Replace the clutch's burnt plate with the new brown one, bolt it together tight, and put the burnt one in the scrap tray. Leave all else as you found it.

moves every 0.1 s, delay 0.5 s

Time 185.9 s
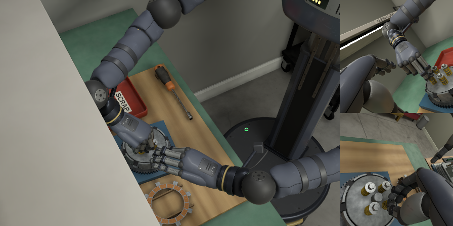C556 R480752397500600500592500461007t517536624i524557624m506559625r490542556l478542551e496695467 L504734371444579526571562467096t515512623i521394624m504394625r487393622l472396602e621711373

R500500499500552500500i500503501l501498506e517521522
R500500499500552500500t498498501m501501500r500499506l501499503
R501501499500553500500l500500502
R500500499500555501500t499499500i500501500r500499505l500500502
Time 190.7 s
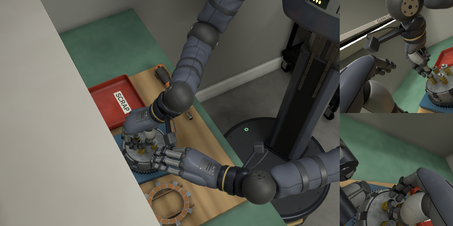C556 R480752397500600499400500509011t515534625i524560626m506559625r490540566l479539560e525725473 L504734371444579526571562467096t515512623i521394624m504394625r487393622l472396602e621711373

R499502500500438499500t500512497i500495499r500500497l501500497
R500501500500440499500t500513496m500493497
R500502500500442500500t500514495i499495498r499500497l500500498
R500502500500444500500t500514495i499494498m500491496r499500497l500500498
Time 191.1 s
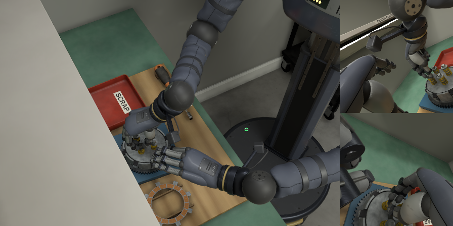C556 R480752397500600500401500486007t516535624i523557625m506559625r490540564l479539559e524725474 L504734371444578526571562467096t515512623i521394624m504394625r487393622l472396602e621711373

R500502500500447499500
R501502499500448499500r500501497l500501498e476473491
R501502500499447499500e475469482
R500502500500447500500
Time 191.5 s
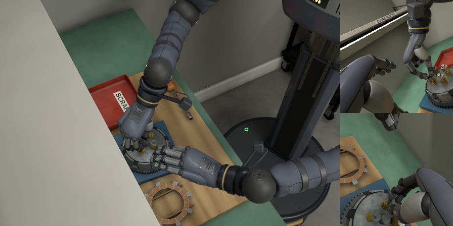C556 R480752397500600501447500416006t516537624i524556625m506558626r491540561l479539555e511720493 L504734371444579526571562467096t515512623i521394624m504394625r487393622l472396602e621711373

R500502500500444500500t501515495r500501499l500501499
R500502500500441500500
R500502500500449499500
R500502500500462499500t501514495m499492496r500501499l500501499
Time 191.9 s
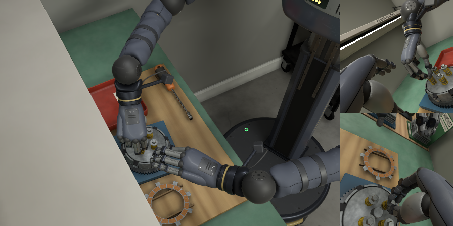C556 R480752397500600501521501402005t516536624i524555625m506558626r490541558l479540553e499709495 L504734371444579526571562467096t515512623i521394624m504394625r487393622l472396602e621711373

R501502500500478500500
R501502500500491500500
hold
R500502500500499500500
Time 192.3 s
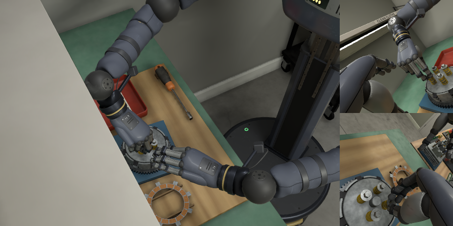C556 R480752397499600500585500447005t516537624i524555625m506558626r490542557l478541552e495699477 L504734371444579526571562467096t515512623i521394624m504394625r487393622l472396602e621711373

hold
R500500500500500500500
hold
hold
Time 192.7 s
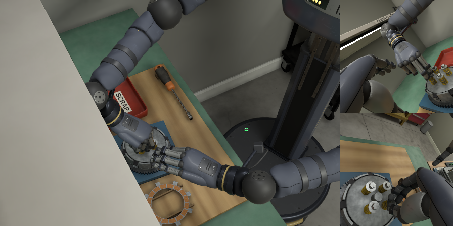C556 R480752397500600500596500471005t517537624i524555625m506558626r490542556l478542551e497694465 L504734371444579526571562467096t515512623i521394624m504394625r487393622l472396602e621711373

hold
Rt500513496
Rt500506498i499497499m500496498
R500501500t500499500i500501500m500501500
R501501500500499500500t500498500i500502500m500502500
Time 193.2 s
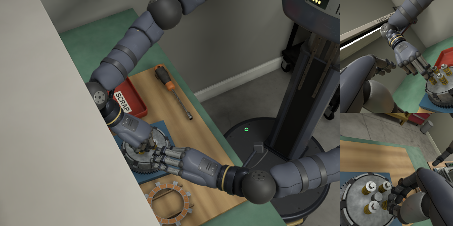C556 R480752397500600500596500471005t517537624i524556625m506558626r490542556l478542551e497694465 L504734371444579526571562467096t515512623i521394624m504394625r487393622l472396602e621711373

Rt500497500i500503500m500503500
Rt500496500i500504500m500505500
R500501500i500504500
Rt500497500
Rt500497500
R500500500500507500500
R500498500500519500500t500499500
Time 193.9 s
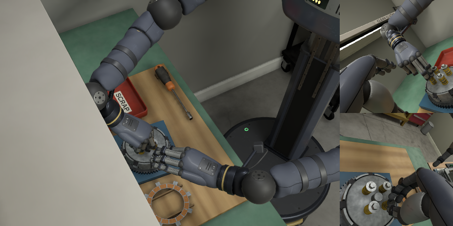C556 R480752397500600500596500472009t517535624i524557625m506560626r490542556l478542551e497694465 L504734371444579526571562467096t515512623i521394624m504394625r487393622l472396602e621711373

R499498501500535500500t500501500i500501500r500499502l500499501
R499499501500549500500t499501500r500497503l501497503
R500500501500556500500i500501500r500498506l500499504
R501499500499555500500t499500500l501499503e509524548
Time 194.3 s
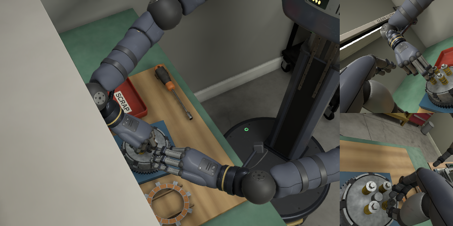C556 R480752397500600500596500472016t517531624i524561625m506563626r490542556l478542551e497694464 L504734371444579526571562467096t515512623i521394624m504394625r487393622l472396602e621711373

R501499500499553500500r500500503l501499505e515525536
R501500499500552500500r500500502
R500500499500552500500r500500502l500500504e517519515
R500500499500553501500m501499499r500500502l500500502
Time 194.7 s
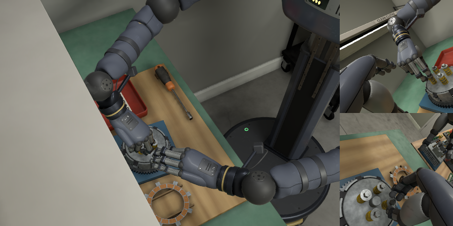C556 R479752397500600501573501432016t516531624i524562625m506564626r490541558l478541552e495701480 L504735371444579526571562467096t515512623i521394624m504394625r487393622l472396602e621711373

R501500500500554500500r500500502
R501500500500557500500i500501501r500500502
R500500499500560500500
R500500499501561501500
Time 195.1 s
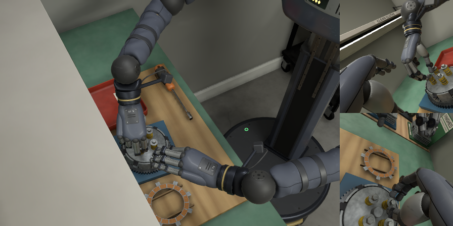C556 R480752397500600501503501400016t516531624i524562625m506564626r490540563l479539557e500710496 L504734371444579526571562467096t515512623i521394624m504394625r487393622l472396602e621711373

R501501499502561500500i500497500m500499501
R501501499501552500500t499504500i500493499m500496500
R502503499501538500500m500495500
R501503500502514500500i500496500m500495500
